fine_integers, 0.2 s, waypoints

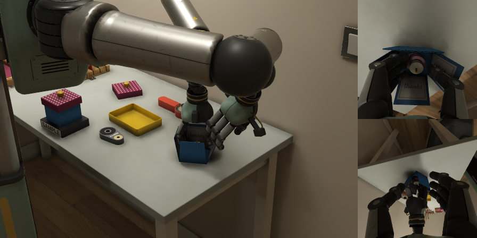R 456 -159 153, -9 43 -90, -98 -22 -1, 53, tips 0 -36 145, 23 34 147, 0 34 147, -23 34 147. L 437 -2 39, 1 1 -100, 84 -54 0, 43, tips 0 30 145, 23 -27 146, 0 -31 147, -23 -27 146. Base. Camera -46 -1150 807, 30 82 -48, 93 -36 -2
45616,-15852,15318,-21965,17519,4983,5254,0,-3609,14494,2303,3414,14679,0,3415,14679,-2303,3384,14663,43688,-210,3868,-27524,-15103,-151,4258,0,2976,14470,2303,-2710,14615,0,-3052,14686,-2303,-2746,14616,0,0,0

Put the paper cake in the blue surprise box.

45616,-15855,15318,-21963,17517,4986,5250,0,-3567,14484,2303,3427,14673,0,3428,14673,-2303,3416,14665,43658,-178,4130,-27525,-15103,-151,4238,0,3039,14482,2303,-2840,14626,0,-2991,14659,-2303,-2803,14649,-1,2,0
